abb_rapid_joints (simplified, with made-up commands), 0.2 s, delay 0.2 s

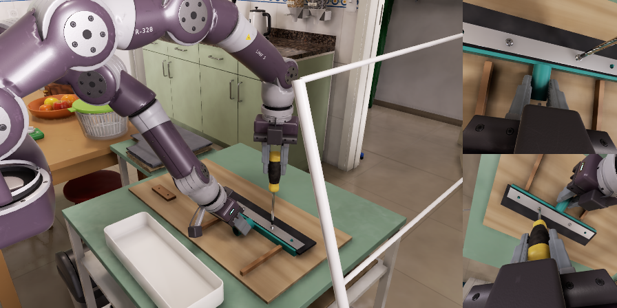R joints 1 59 15 52 0 53 142, 600 -196 201, 0 0 -100, -61 79 0, 29. L joints -41 80 20 51 87 -18 -50, 542 -141 31, 56 -8 -82, -2 -100 9, 28. Torso joints 824. Base. Camera 21 -712 616, 59 68 -44, 75 -66 -1
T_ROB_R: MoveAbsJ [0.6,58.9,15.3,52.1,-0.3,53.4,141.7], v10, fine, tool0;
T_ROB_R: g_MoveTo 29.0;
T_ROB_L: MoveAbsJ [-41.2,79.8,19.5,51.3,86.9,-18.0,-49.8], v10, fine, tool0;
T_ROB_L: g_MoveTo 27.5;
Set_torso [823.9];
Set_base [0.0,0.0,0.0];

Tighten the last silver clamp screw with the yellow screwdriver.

T_ROB_R: MoveAbsJ [0.5,58.2,15.7,52.8,-0.2,52.8,88.4], v20, fine, tool0;
T_ROB_R: g_MoveTo 18.9;
T_ROB_L: MoveAbsJ [-41.2,79.9,19.2,51.5,87.3,-18.0,-50.2], v10, fine, tool0;
T_ROB_L: g_MoveTo 21.3;
Set_base [-0.1,-0.2,0.0];
